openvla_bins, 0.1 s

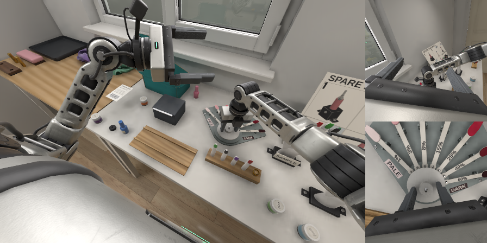R 204 31 618, 0 60 80, 100 0 0, 50. L 50 -153 324, 99 -5 14, 9 95 -29, 110. Base. Head 26 50. Camera 532, 0 -64 -77

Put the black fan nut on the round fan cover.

128 128 128 128 128 128 116 128 128 128 128 128 128 162 128 128 128 128 128
